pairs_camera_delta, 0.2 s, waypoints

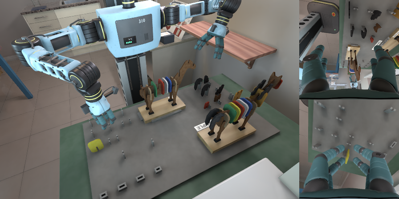R -176 87 608, 7 72 69, 70 46 -55, 19, tips 18 -18 131, 19 18 131, -19 18 131, -19 -18 131. L 301 -251 800, -29 83 47, 53 55 -65, 112, tips 19 66 131, 19 -66 131, -19 -66 131, -19 66 131. Base. Camera 1419, -7 -73 -68

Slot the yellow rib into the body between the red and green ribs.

R: position x=-43 y=+45 z=-2 rotation rx=+0.5 ry=+9.0 rz=+8.6 grip=+1 thumb thumb_x=+0 thumb_y=+0 thumb_z=+0 index index_x=+0 index_y=+0 index_z=+0 middle middle_x=+0 middle_y=+0 middle_z=+0 ring ring_x=+0 ring_y=+0 ring_z=+0 | L: position x=+1 y=+0 z=+1 rotation rx=+0.0 ry=-0.6 rz=+0.2 | base forward=+0 left=+0 turn_left=+0.0
